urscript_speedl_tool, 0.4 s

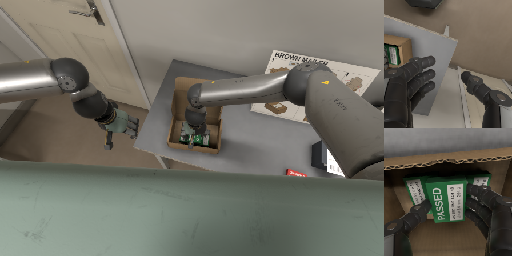R 16 773 320, 2 99 10, -99 0 15, 51, tips 0 -35 145, 23 34 146, 0 34 147, -23 34 147. L -248 617 268, 2 99 12, -100 1 5, 40, tips 0 30 145, 23 -28 146, 0 -28 147, -23 -28 146. Base. Head 3 66. Camera 822, 0 91 41, 100 0 0

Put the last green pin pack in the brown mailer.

speedl(in_tool([0.000, -0.001, 0.003, 0.00, 0.00, 0.00]), a=5) # right
rq_move(183) # right
set_thumb([0.000, 0.000, 0.000]) # right
set_index([0.000, 0.000, 0.000]) # right
set_middle([0.000, 0.000, 0.000]) # right
set_ring([0.000, 0.000, 0.000]) # right
speedl(in_tool([0.000, 0.000, 0.000, 0.00, 0.00, 0.00]), a=5) # left
rq_move(175) # left
set_thumb([0.000, 0.000, 0.000]) # left
set_index([0.000, 0.000, 0.000]) # left
set_middle([0.000, 0.000, 0.000]) # left
set_ring([0.000, 0.000, 0.000]) # left
set_base([0.000, 0.000, 0.000])
set_head([0.00, 0.00])
